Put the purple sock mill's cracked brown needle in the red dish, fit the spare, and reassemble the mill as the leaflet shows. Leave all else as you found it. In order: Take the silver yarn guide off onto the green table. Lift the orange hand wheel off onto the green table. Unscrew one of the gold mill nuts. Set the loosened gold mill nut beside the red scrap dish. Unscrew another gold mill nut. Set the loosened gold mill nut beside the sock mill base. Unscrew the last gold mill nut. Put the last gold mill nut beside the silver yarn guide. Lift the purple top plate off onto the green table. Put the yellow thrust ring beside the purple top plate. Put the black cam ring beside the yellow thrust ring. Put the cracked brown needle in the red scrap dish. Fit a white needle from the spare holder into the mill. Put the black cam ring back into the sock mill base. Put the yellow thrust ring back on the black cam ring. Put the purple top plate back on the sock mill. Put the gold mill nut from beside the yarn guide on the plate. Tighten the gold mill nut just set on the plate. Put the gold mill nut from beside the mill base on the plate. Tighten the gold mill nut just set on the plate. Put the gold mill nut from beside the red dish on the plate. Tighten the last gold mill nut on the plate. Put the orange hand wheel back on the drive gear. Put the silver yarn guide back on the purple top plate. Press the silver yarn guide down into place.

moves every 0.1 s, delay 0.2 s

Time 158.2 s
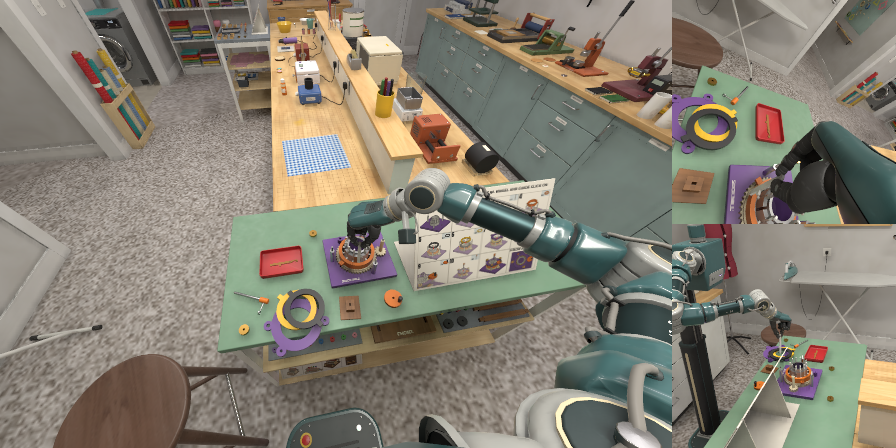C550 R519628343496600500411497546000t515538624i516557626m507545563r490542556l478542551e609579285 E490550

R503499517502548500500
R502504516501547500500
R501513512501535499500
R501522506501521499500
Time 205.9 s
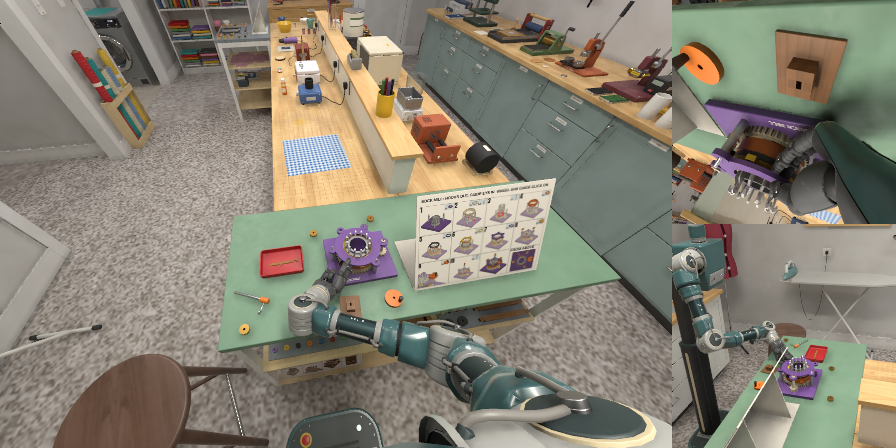C550 R511665345549485586504599515005t515536624i523556626m507557625r490542556l478542551e557631275 E490550

R496476493m500504501r500499506l501498505
R499475497m499501501l500499504
R500482499r500499503l500500503
Rr500500502l500500502
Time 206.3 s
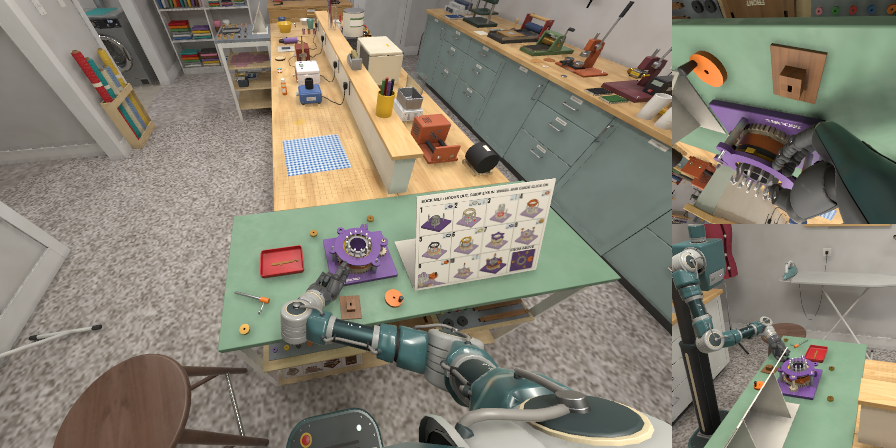C550 R509658342549485586504599515016t515531624i524562625m507563625r490540561l478540555e558631276 E490550

R499498499r500500502
Rr500500502l501500502
Rr500500502
Re502495509
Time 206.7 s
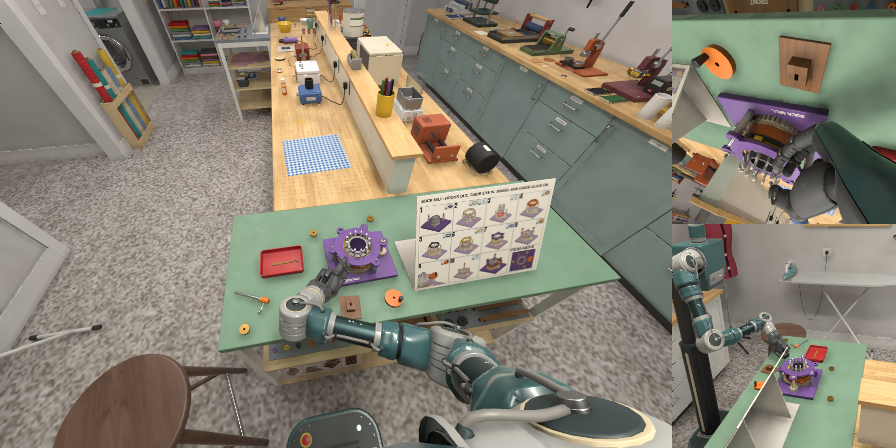C550 R509655342549484586504599515016t515531624i524562625m506562625r490540564l478540558e558631276 E490550

R498500499l500499501e504486523
Re505479534
R499500499500500500500e503476537
R500500499e501474536
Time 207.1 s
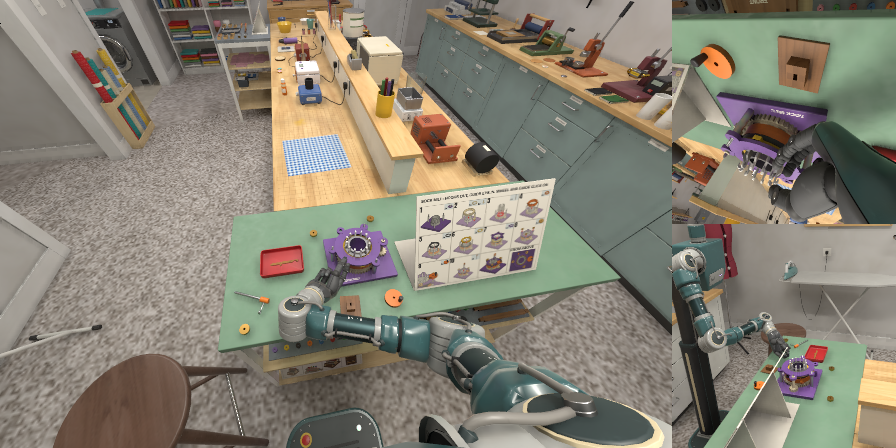C550 R508655342549484586504599516016t515531624i524562625m506562625r490540566l478540559e559629280 E490550

Re497473534
R499500499e495472533
R499500498499500500500e492471531
Re489470529
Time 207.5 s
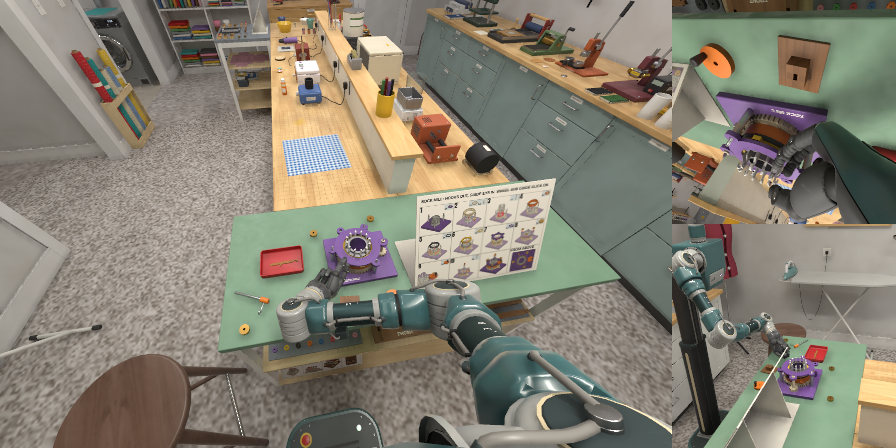C550 R509655342549484586504599516016t515531624i524562625m506562625r490540566l478539560e559619294 E490550

R499500499e487470527
Re484470526
R497498498499505501500t500495500i500505500m500505500e481475520
R492492496499514504500t500489500i500511500m500511500e477487511
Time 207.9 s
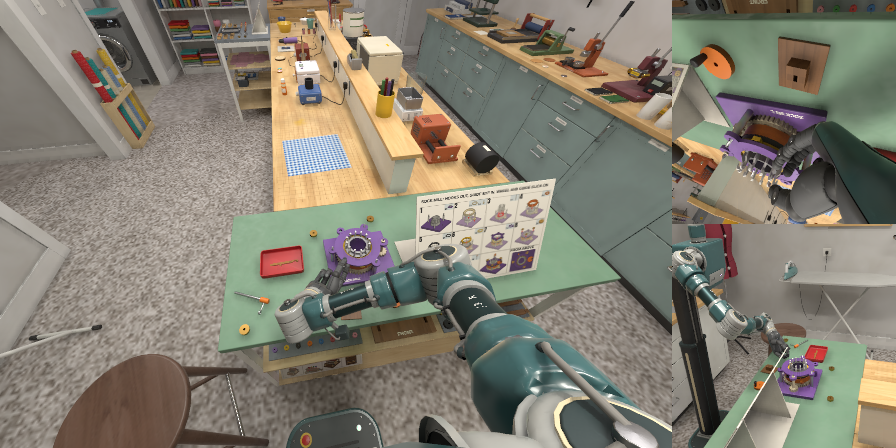C550 R509655341548484586505599516016t515531624i524562625m506562625r490540566l478539560e555607306 E490550

R482489494498523507500t500489500i500511500m500511500e463486510
R470490490496530510500e449479512
R461492487494534513500e445477508
R454496481491537519500e452485501
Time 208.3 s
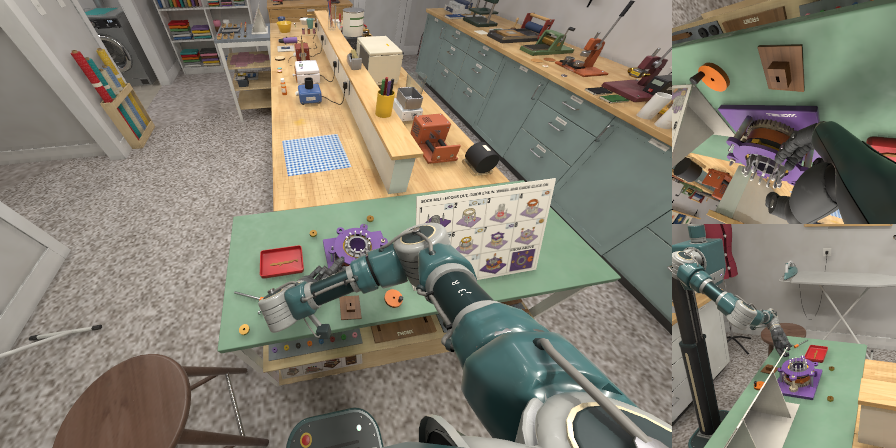C550 R505652340566489574501599514036t515521624i524573625m506573625r490540566l478539560e544600312 E490550

R449498478489538525500e462487499
R446501475488536531500e476493498
R445503475488533535500e492504496
R447506474489528540500e509513496
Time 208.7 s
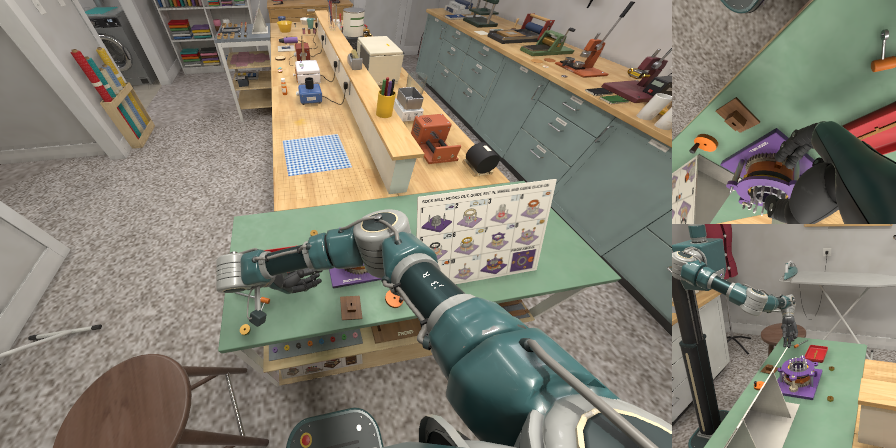C550 R485652329593525526473596506039t515520624i524574625m506574625r490540566l478539560e523591314 E490550

R448509473492524543500
R450511472496520546500
R452514471500516547500
R456518471506513547500
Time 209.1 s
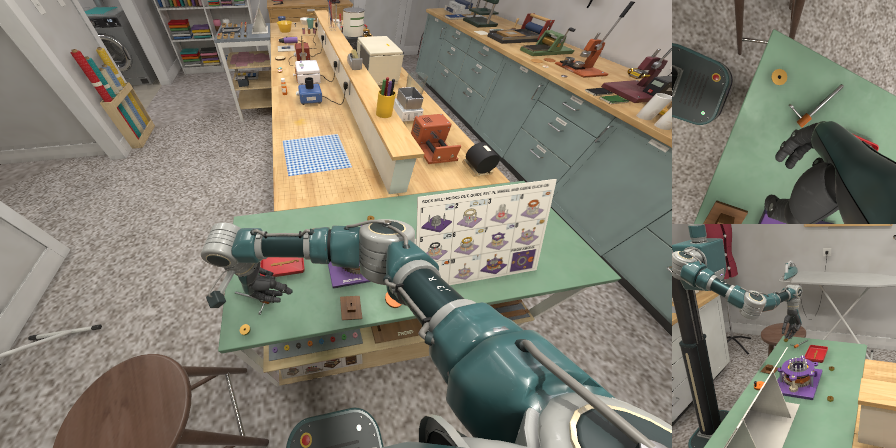C550 R465657319573568493433573511039t515520624i524574625m506574625r490540566l478539560e526596312 E490550

R459522472511511546500
R469523476512507537500
R479521483510504526500
R489515491506502514500
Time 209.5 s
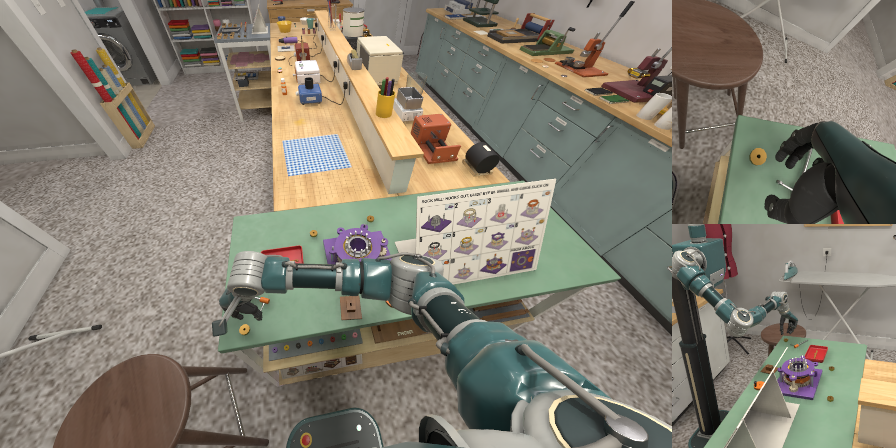C550 R443667308512599494406513531039t515520624i524574625m506574625r490540566l478539560e543615301 E490550

R496508496
hold
R500501498501499500500
R500500498
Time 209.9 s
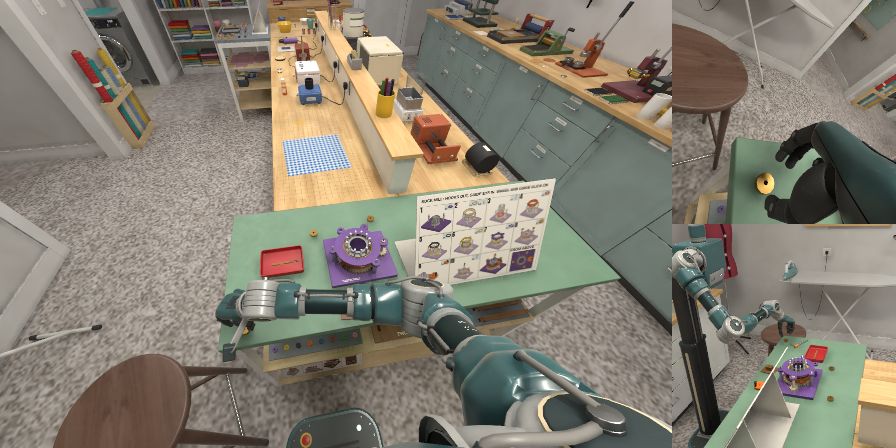C550 R440671306500600499406500534039t515520624i524574625m506574625r490540566l478539560e546619296 E490550

hold
R500502499
R500509498
R500516497
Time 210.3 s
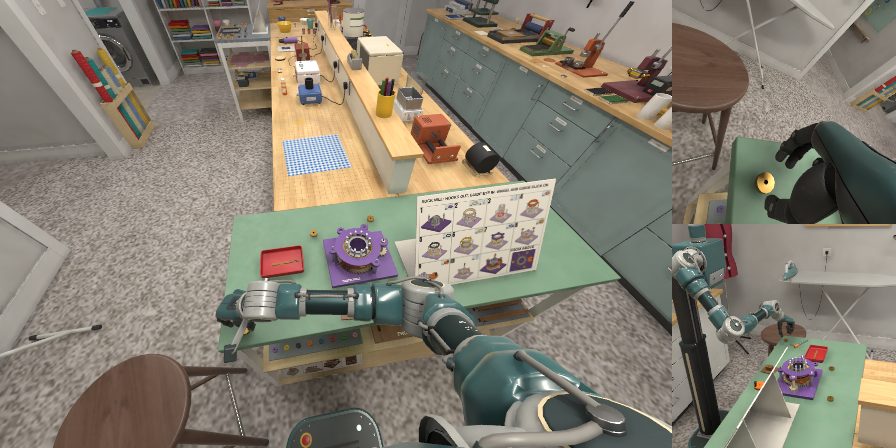C550 R440671306500600500406500533039t515520624i524574625m506574625r490540566l478539560e546620296 E490550

R499518496
R499517498
R499515499e499502498
R500512499e499501499
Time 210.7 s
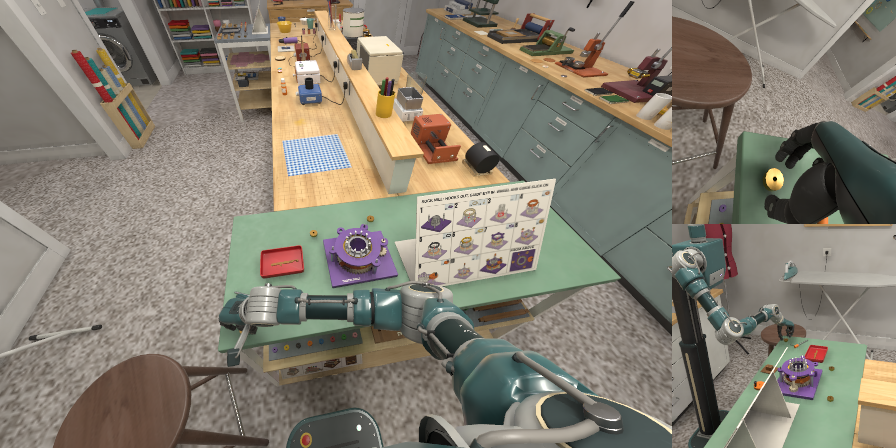C550 R440677305500600500405500533039t515520624i524574625m506574625r490540566l478539560e546621294 E490550

R500506499e500501500
Re500500499
hold
hold
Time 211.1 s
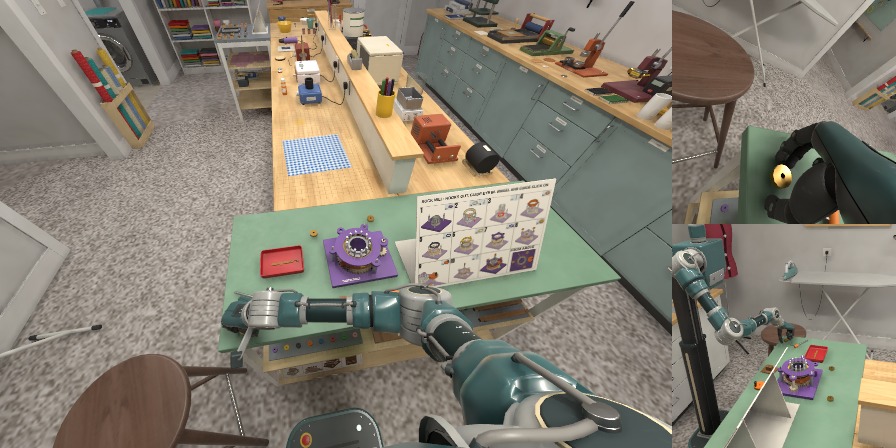C550 R440681305500600500405500533039t515520624i524574625m506574625r490540566l478539560e546622293 E490550

hold
R499500499
hold
R499501499
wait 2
Rt500502500i500498500m500498500
Rt500508500i500493500m500493500
hold
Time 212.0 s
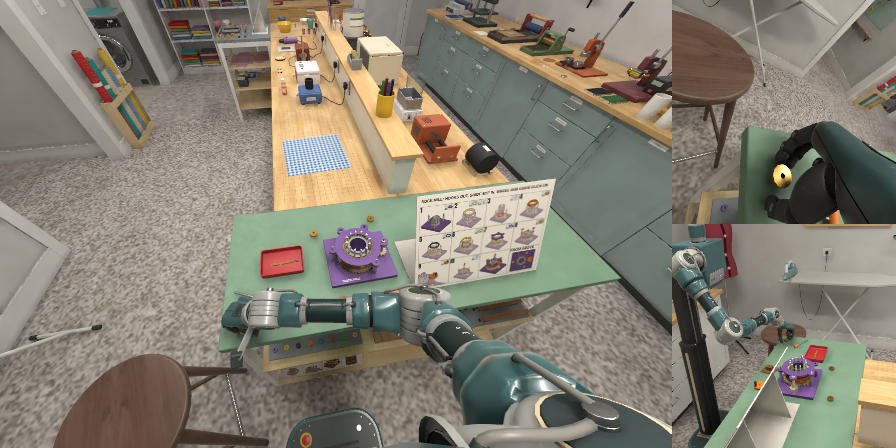C550 R440681305500600500405500533040t515519624i524574625m506574625r490540566l478539560e546622293 E490550

Rt501517497i499493499m500493498r500501499l501500499
Rt503529491i498487497m500487495r500500497l501500497
Rt504533487i498484495m499484494r500500497
R499499499t503526489r500500497
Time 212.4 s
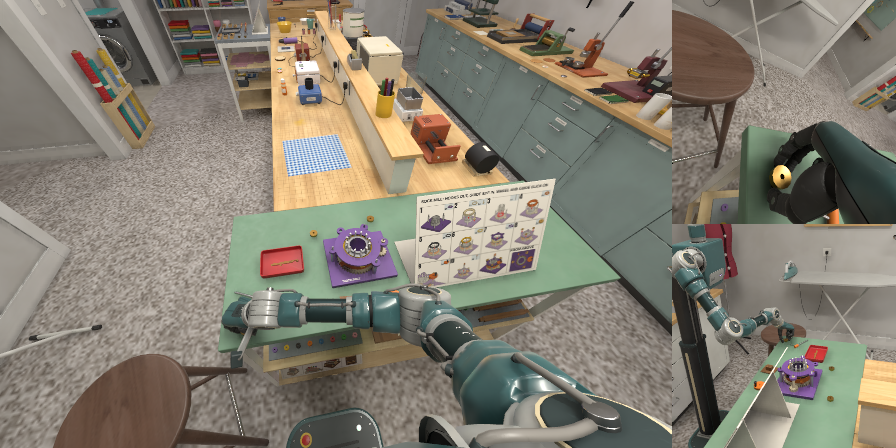C550 R440681305500600500405500533020t516531623i524566625m506567624r490540565l479539558e546622293 E490550

R500494499t501518494i498489497m500488496r500500497l501501498
R499486499i498490497l501501498
R499481499r500500497l500501498
R499482499t501518494i499491497m500489496l500500498
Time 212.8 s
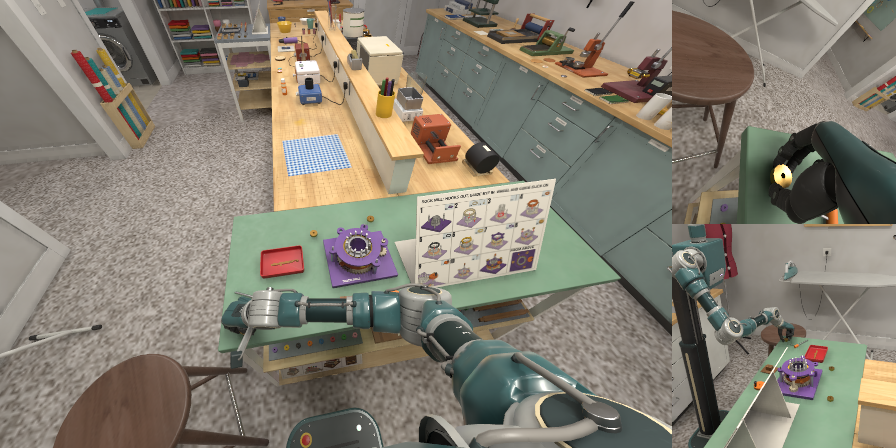C550 R441680305500600500405500533018t516532623i524565625m506566625r490540561l479540556e546622293 E490550

R500488499t501517494m499490496r500501497l500500498
R499494499l500501498
Rt501517494i499492498r500501498l500501498
Rr500501498
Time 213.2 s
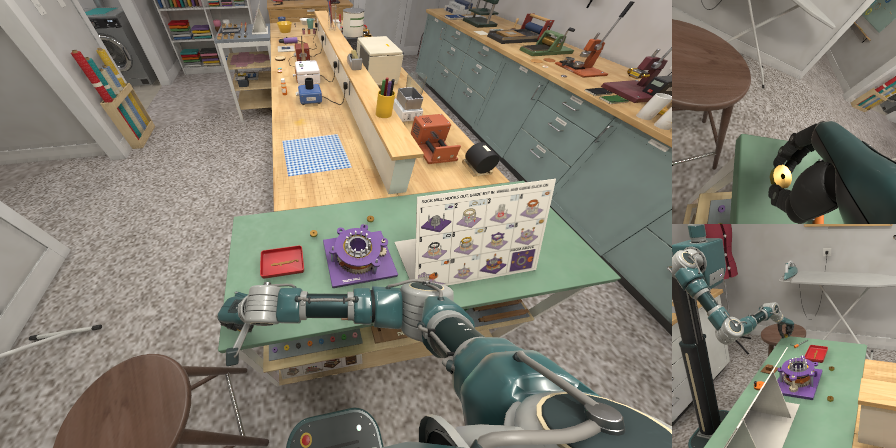C550 R441674305500600500405500533018t515531623i524564625m506566625r490541558l479540553e546620295 E490550

Rl500501499
R502496501501502500500
R507487506501505500500t501516495r499502499
R517478514500509500500
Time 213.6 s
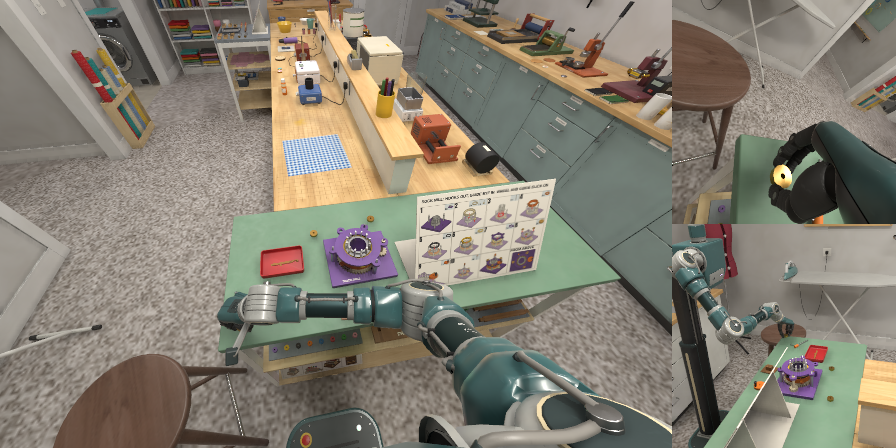C550 R441673305500600500406500533018t516532623i524565625m506566625r490542556l478542551e547620295 E490550

R530472526500513500500e527490509
R542471537500515500500
R549472543500516500500t501518494
R551475544500515500500t501521493i498491497m500489496
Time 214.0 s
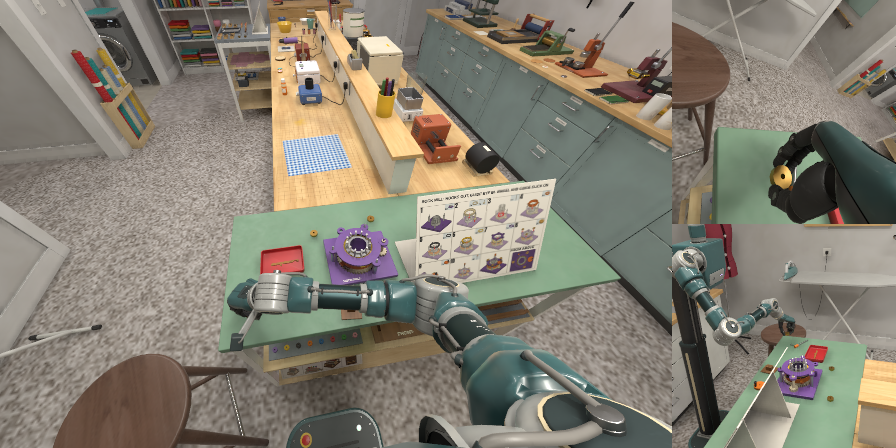C550 R452663315500600501412500548019t515531624i524564625m506566625r490543556l478542551e557617297 E490550

R551478544500515499500t501523491i498489496m500488495
R550481544501515499500t501517494i498492497m500491496
R550483545501515499500t501516495i499493498m500491497e534480501
R552486546500515499500e533479499
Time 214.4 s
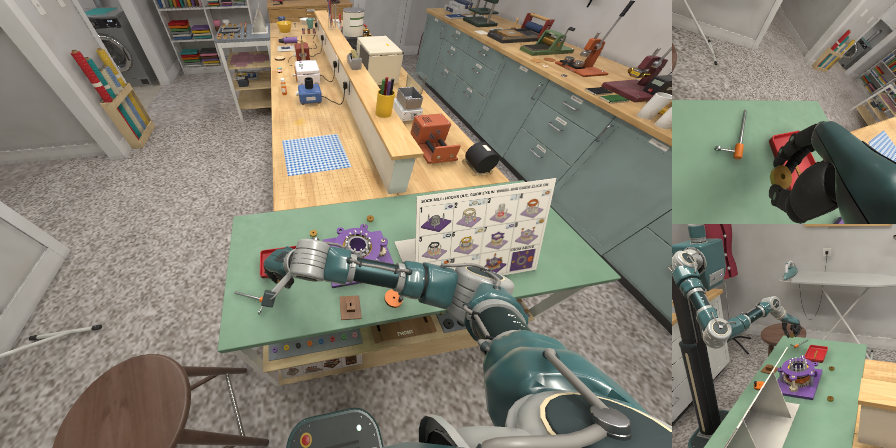C550 R470655331500600500423500564018t515531623i524564625m506566625r490543556l478542551e568612298 E490550

R552489547500516500500t502517494e529481498
R548495542500515500500
R538502533501513499500
R526508522501510499500
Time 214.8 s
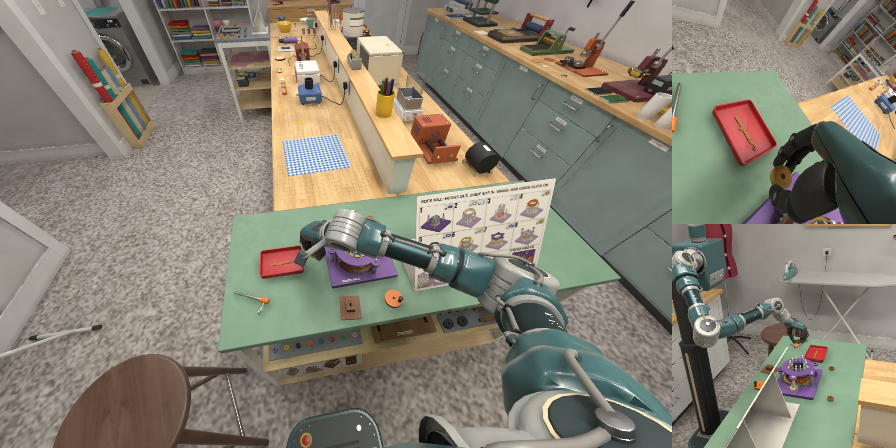C550 R491650350500600501439499579019t515531623i524564625m506566625r490543556l478542551e581604297 E490550

R512516511t502519493i498491497m500488495
R504517503t501516495i498492498m500490496
R499511499
hold
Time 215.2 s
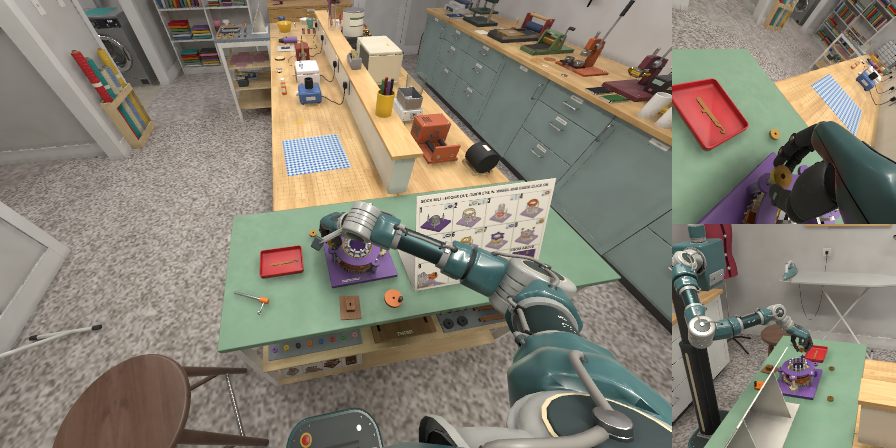C550 R500654358501600501448500585018t515532623i524565625m507566625r490543556l478542551e585603295 E490550

hold
hold
Ri499493498
Rt501516495
R500499498
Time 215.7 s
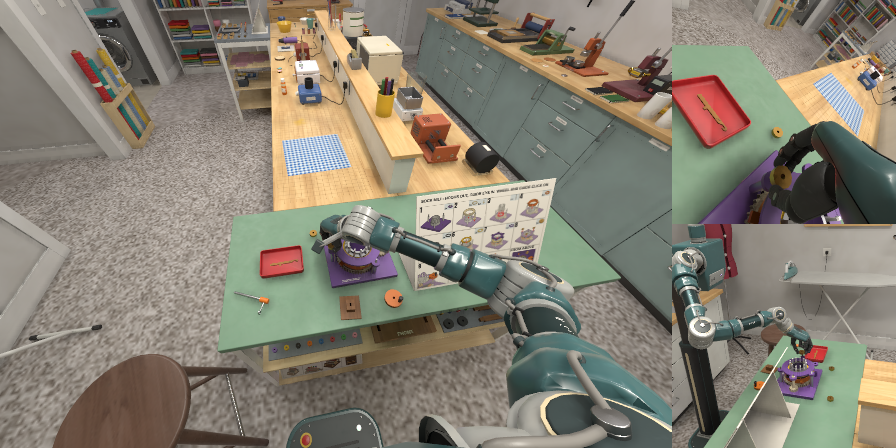C550 R500656358501600501448499585019t515531624i523564625m507566625r490543556l478542551e585604295 E490550

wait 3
R500499501500500501500
R500499503
hold
hold
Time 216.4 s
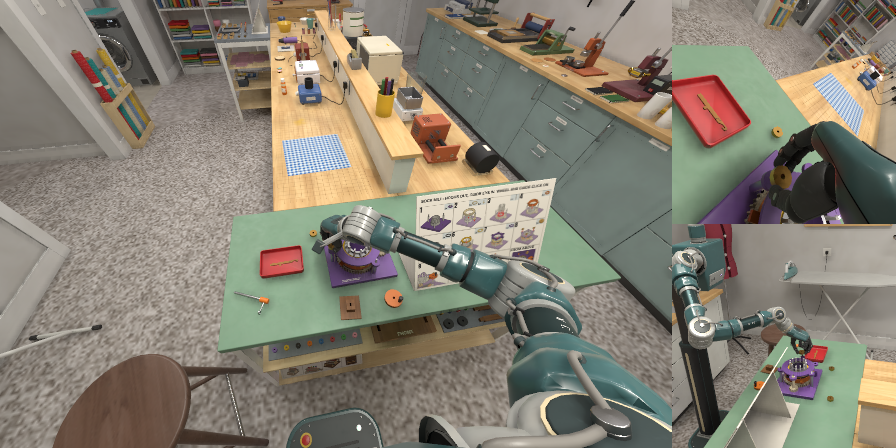C550 R501656358500600501448499585019t515531624i523564625m507566625r490543556l478542551e585604294 E490550

hold
hold
R499501499500501501500
R499502499499502501500
R499503499
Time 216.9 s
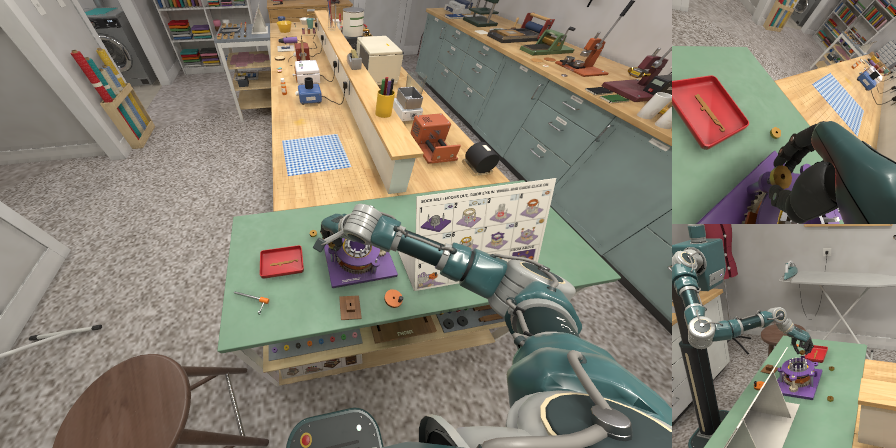C550 R501656359500600501448499585019t515531624i523564625m507566625r490543556l478542551e585604294 E490550

R499503499
R499505499
R499505499
R499505499
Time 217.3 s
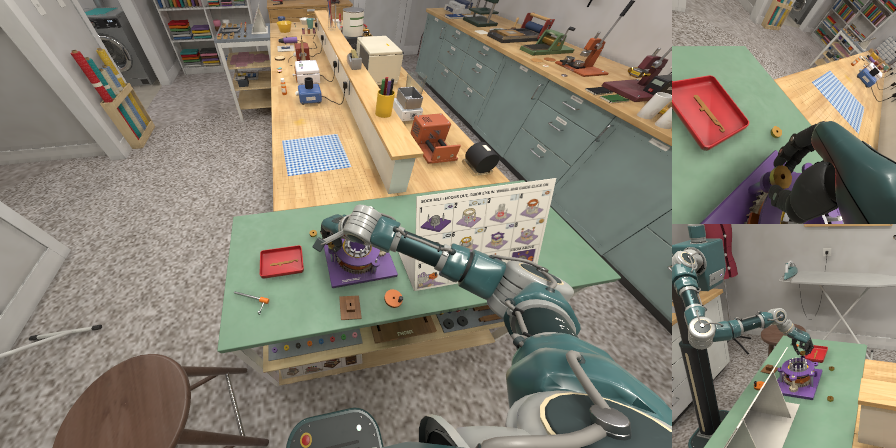C550 R501657359499600500449499586019t515531624i523564625m507566625r490543556l478542551e585604294 E490550

R499504499
hold
R499499499t502518494m499490496
Rt502520493i499492498
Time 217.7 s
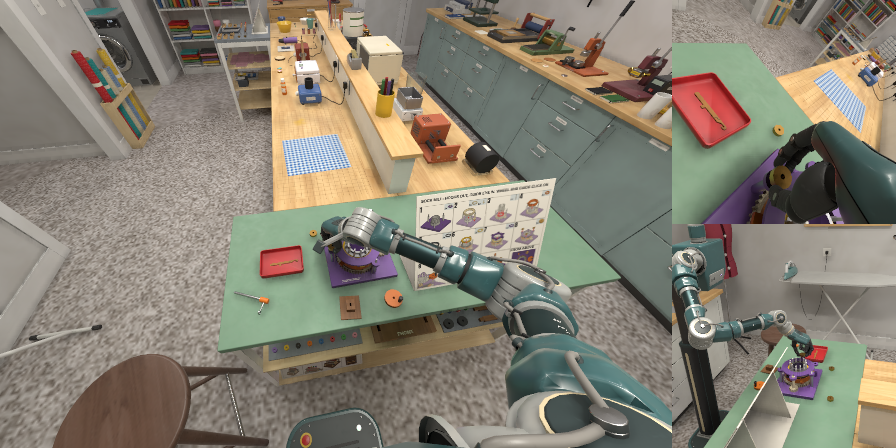C550 R501659359499600500449499586019t515531624i523564625m507565625r490543556l478542551e584605294 E490550

Ri499492497
Rt502522492i499490497m500488495
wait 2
Rt502519494i499492498m499489496
Rt501508498i499497499m500495499
Rt500499500i500501500m500501500
R499500499t500499500
Rt500499500i500502500m500502500
Rt500499500i500502500m500502500
Rt500496500i500505500m500505500
Rt500493500i500505500r500499502l500500503
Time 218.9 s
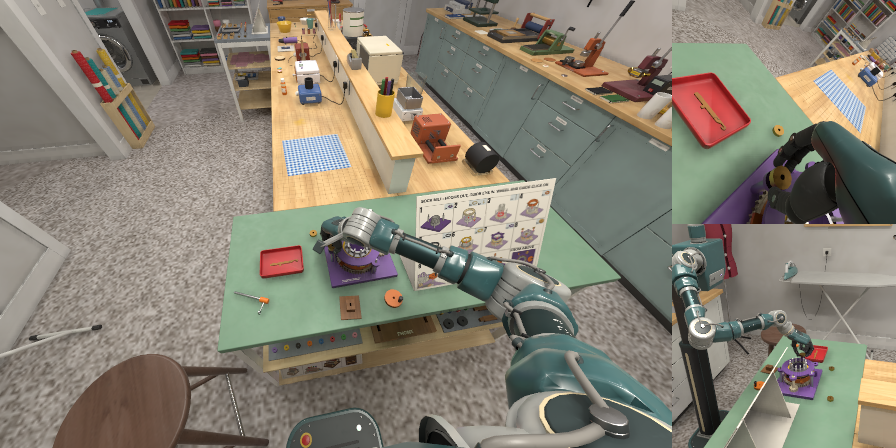C550 R501659359499600500449499586022t515528624i524565625m506567625r490543556l478542551e584605294 E490550

Rr500498506l501498505
Ri500502500r500498504l501498506
R499499499r500499506
R491499502i500501500r500499505l500500502
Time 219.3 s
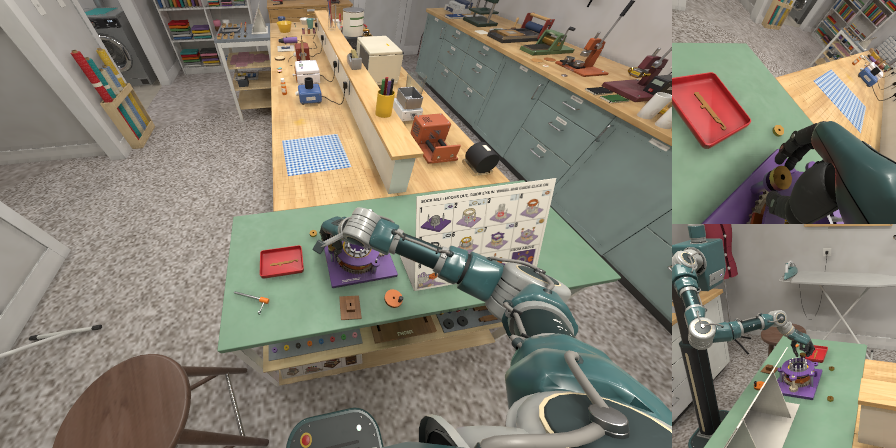C550 R501659359499600500449499586033t515523624i524571625m506572625r490542558l478541554e584605294 E490550

R482499507500500499500l500500502
R478499512
R482499515r500500501
R493499519t500506500l500499501
